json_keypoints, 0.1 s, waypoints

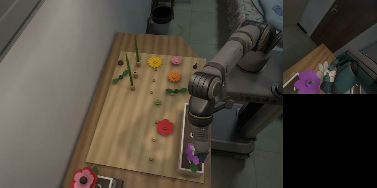R 319 539 269, -3 -2 -100, -4 100 -2, 7, tips 15 25 91, 15 51 92, 6 38 53. Base. Camera 414 736 878, 16 -51 -85, -98 -18 -7
{"arm": {"points": [322.5, 541.5, 388.6, 319.8, 525.6, 268.9, 318.6, 552.7, 268.4], "thumb": [14.6, 24.6, 90.7], "index": [15.2, 50.9, 91.7], "middle": [5.7, 37.7, 52.6]}, "base": [0.0, 0.0, 0.000]}

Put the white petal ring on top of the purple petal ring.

{"arm": {"points": [322.7, 541.9, 382.8, 320.2, 530.3, 263.0, 319.3, 550.2, 262.8], "thumb": [14.6, 28.5, 89.0], "index": [16.0, 46.1, 89.4], "middle": [5.7, 37.7, 52.5]}, "base": [0.0, 0.2, 0.000]}
